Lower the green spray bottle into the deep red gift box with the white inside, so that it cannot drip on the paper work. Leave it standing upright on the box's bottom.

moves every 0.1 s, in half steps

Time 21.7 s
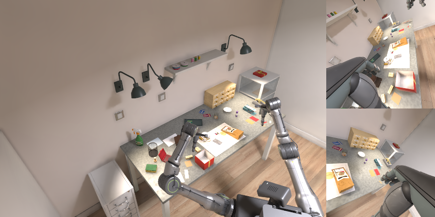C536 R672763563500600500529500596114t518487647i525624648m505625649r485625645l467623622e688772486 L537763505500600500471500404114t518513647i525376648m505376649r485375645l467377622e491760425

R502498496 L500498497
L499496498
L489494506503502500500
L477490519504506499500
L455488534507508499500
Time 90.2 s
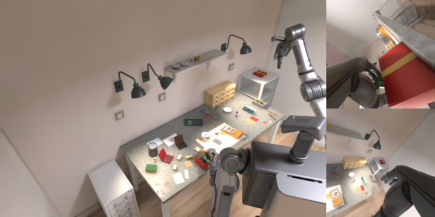C536 R672647563500600500529500596114t518487647i525624648m505625649r485625645l467623622e688656486 L560809524441487579420513442030t518468648i528421649m508420649r488452579l475454570e556812382

L503498495t500511500i500489500m500490500
L505498491t500511500i500489500m500489500
L508498488t500511500i500489500m500489500
L511498486t500511500i500489500m500489500
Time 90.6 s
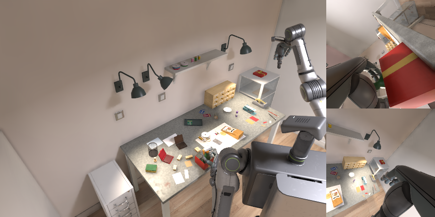C536 R672647563500600500529500596114t518487647i525624648m505625649r485625645l467623622e688656486 L561808523441487579420513442056t518481648i528407649m508407649r488452579l475454571e557812381

L513498484t500512500i500489500m500489500
L515498480t500512500i500489500m500489500
L517498476t500512500i500489500m500489500
L517498471t500509500i500491500m500491500
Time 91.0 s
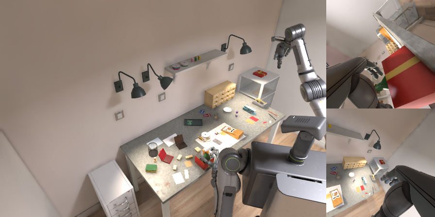C536 R672647563500600500529500596114t518487647i525624648m505625649r485625645l467623622e688656486 L563809521441488579420513442085t518496648i528393649m508393649r488452579l475454571e561811378

L516498469i500495500
L514498466
L509498467
L505498468
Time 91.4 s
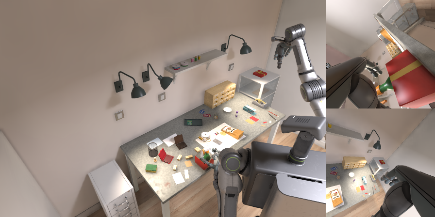C536 R672647563500600500529500596114t518487647i525624648m505625649r485625645l467623622e688656486 L565808516441488579420513442095t518501648i528388649m508388649r488452579l475454571e567809373

L500498472
L497498474
L496498480
hold
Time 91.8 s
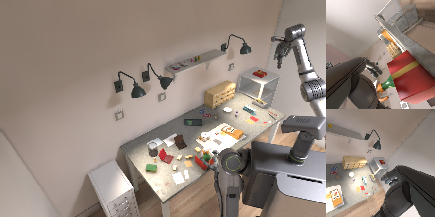C536 R672647563500600500529500596114t518487647i525624648m505625649r485625645l467623622e688656486 L565808512441487580420513442095t518501648i528388649m508388649r488452579l475454571e568807369

hold
hold
L500498497
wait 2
R502490496e500492500 L502490496e504494502
R502478496e500480500 L502478496e504480502
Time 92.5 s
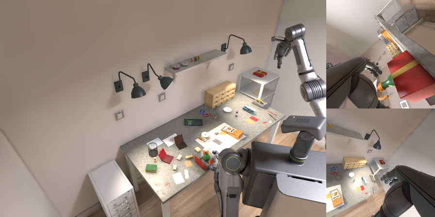C536 R672647563500600500529500596114t518487647i525624648m505625649r485625645l467623622e688656486 L564808511441487580420513442095t518501648i528388649m508388649r488452579l475454571e568806369

R502460496e500462500 L502460496e504464502
R502442496e499442496 L502444499e503452503
R502428496e494424489 L502430499e503444503
R502428496e495424491 L502428499e503442503
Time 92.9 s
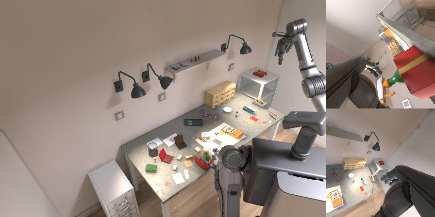C536 R672639563500600500529500596114t518487647i525624648m505625649r485625645l467623622e688648485 L565801511441487579420513442095t518501648i528388649m508388649r488452579l475454571e568799369

R501434494e498432494 L500432497e501442502
R502440496e500442500 L500440497e501444502
R503440497e500442500 L500440497e501444502
R503442497e501444502 L502442499e501444502
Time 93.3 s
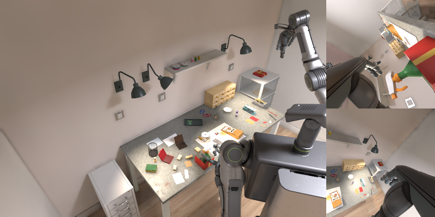C536 R672629563500600500529500596114t518487647i525624648m505625649r485625645l467623622e687637485 L564790511441488579420513442095t518501648i528388649m508388649r488452579l475454571e568790369

R502442496e501446502 L500442497e503444503
R501442494e501446502 L502442496e503444503
R501442494e500444500 L502440496e503444503
R502446496e501450504 L503446497e503444503
